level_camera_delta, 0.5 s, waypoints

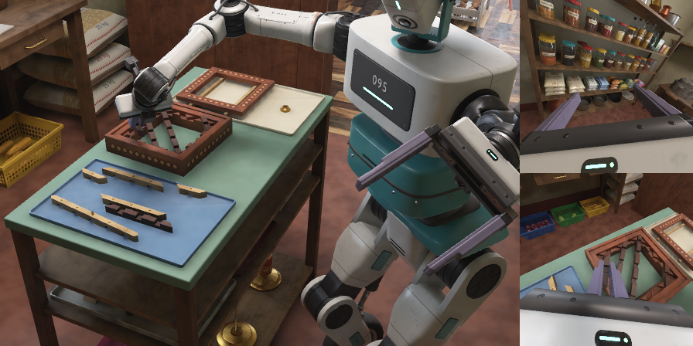R -306 857 1471, -29 74 61, 90 0 43, 13. L 186 528 659, -82 29 -49, -57 -44 69, 128. Base. Camera 967, 1 57 82, 100 -1 0

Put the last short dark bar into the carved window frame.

R475530554500517500487 L500500500 B500500500
